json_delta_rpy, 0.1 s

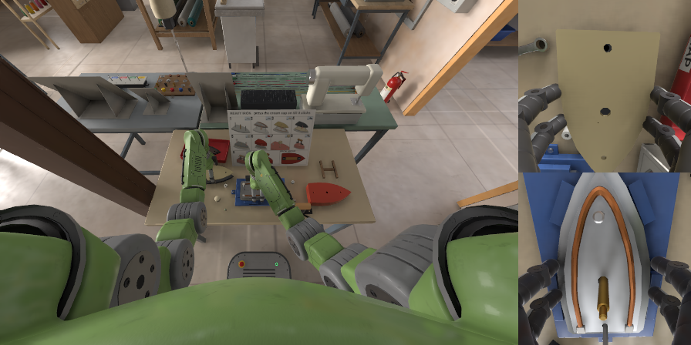R 455 7 38, 0 -1 -100, -100 -2 0, 95, tips 18 -55 147, 18 56 147, -18 57 147, -18 -57 147. L 543 245 52, 0 0 -100, 100 2 0, 88, tips 19 53 147, 18 -51 147, -18 -49 147, -18 50 147. Base. Head 0 60. Camera 101 1 826, 50 0 -87, 0 -100 0

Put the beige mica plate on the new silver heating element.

{"left": {"grip": 0.58, "thumb": {"thumb_x": 0.0, "thumb_y": -0.9, "thumb_z": -0.3}, "index": {"index_x": 0.0, "index_y": 2.1, "index_z": 0.0}, "middle": {"middle_x": 0.0, "middle_y": 1.2, "middle_z": -0.1}, "ring": {"ring_x": 0.0, "ring_y": -2.0, "ring_z": -0.5}}}
